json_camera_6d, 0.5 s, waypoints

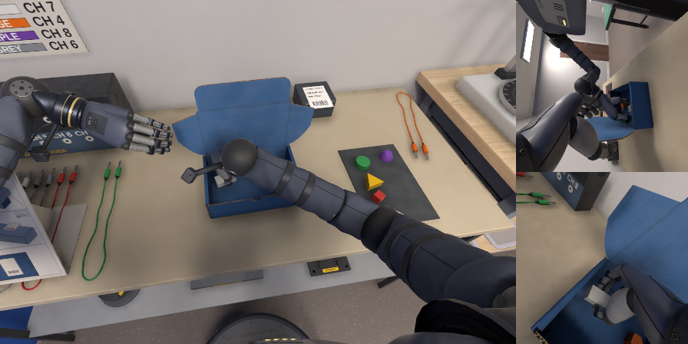R -92 16 694, 0 59 81, -42 -73 54, 25, tips 14 26 124, 24 66 125, 6 66 125, -10 42 59, -21 41 54. L -235 -72 568, 54 2 84, -76 -43 49, 65, tips 15 -7 124, 21 -87 126, 4 -87 126, -13 -87 122, -28 -89 109. Camera 616, 0 -59 -81
{"right": {"position": [-0.092, 0.016, 0.694], "rotation": [-0.910, 0.335, -0.246, -0.415, -0.733, 0.539], "gripper": 0.025, "thumb": [0.014, 0.026, 0.124], "index": [0.024, 0.066, 0.125], "middle": [0.006, 0.066, 0.125], "ring": [-0.010, 0.042, 0.059], "little": [-0.021, 0.041, 0.054]}, "left": {"position": [-0.235, -0.072, 0.568], "rotation": [-0.368, 0.905, 0.214, -0.760, -0.426, 0.492], "gripper": 0.065, "thumb": [0.015, -0.007, 0.124], "index": [0.021, -0.087, 0.126], "middle": [0.004, -0.087, 0.126], "ring": [-0.013, -0.087, 0.122], "little": [-0.028, -0.089, 0.109]}}

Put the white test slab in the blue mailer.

{"right": {"position": [-0.092, 0.032, 0.716], "rotation": [-0.909, 0.335, -0.247, -0.416, -0.735, 0.535], "gripper": 0.010, "thumb": [0.014, 0.032, 0.123], "index": [0.023, 0.063, 0.125], "middle": [0.006, 0.063, 0.124], "ring": [-0.010, 0.042, 0.059], "little": [-0.021, 0.041, 0.054]}, "left": {"position": [-0.235, -0.072, 0.568], "rotation": [-0.368, 0.905, 0.214, -0.760, -0.426, 0.492], "gripper": 0.065, "thumb": [0.015, -0.007, 0.124], "index": [0.021, -0.087, 0.126], "middle": [0.004, -0.087, 0.126], "ring": [-0.013, -0.086, 0.121], "little": [-0.028, -0.089, 0.109]}}
